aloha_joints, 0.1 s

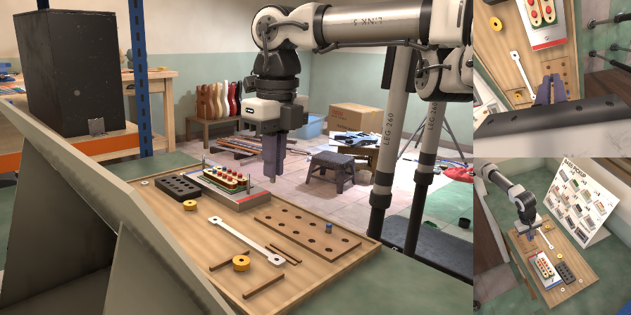R joints -46 104 85 123 75 87 14, 617 -114 103, 0 1 -100, -100 2 0, 8. Torso joints 647. Camera 1039 275 316, -62 -71 -32, -76 65 1
[-0.809, 1.819, 1.477, 2.155, 1.310, 1.518, 0.238, 0.07, 0.647]

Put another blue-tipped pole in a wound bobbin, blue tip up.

[-0.651, 1.836, 1.498, 2.113, 1.304, 1.500, 0.125, 0.00, 0.647]
